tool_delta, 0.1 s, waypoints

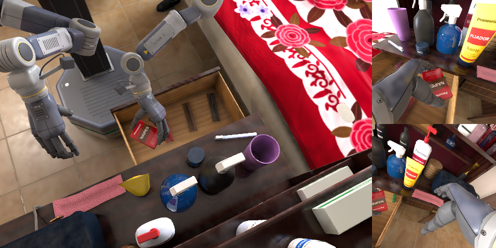R -274 728 229, 15 99 -2, 25 -6 -97, 96, tips 15 -12 123, 21 106 124, 4 106 125, -13 107 122, -28 104 102. L -91 906 286, -27 79 -55, -89 1 45, 89, tips 15 5 124, 23 -99 125, 6 -99 126, -10 -42 56, -22 -41 51. Camera 1079, 4 94 33, 100 -5 0

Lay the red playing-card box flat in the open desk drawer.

R500500500 L484505528484500520486t501482501i500509502m499507500r500501500l501501501
